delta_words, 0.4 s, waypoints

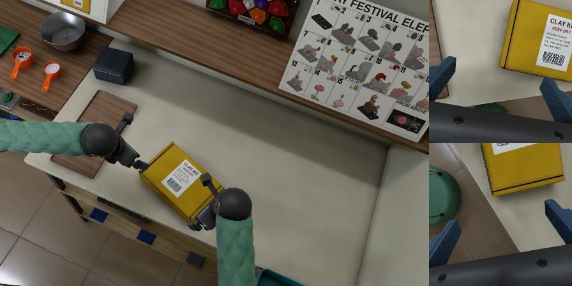R 59 1081 342, -25 94 23, 68 0 73, 110. L -166 1080 515, 25 93 28, 74 0 -68, 110. Camera 1281, 7 89 46, 100 -8 0

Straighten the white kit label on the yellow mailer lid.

R left 1 away 1 tipaway 0 L left 2 away 1 tipaway 0
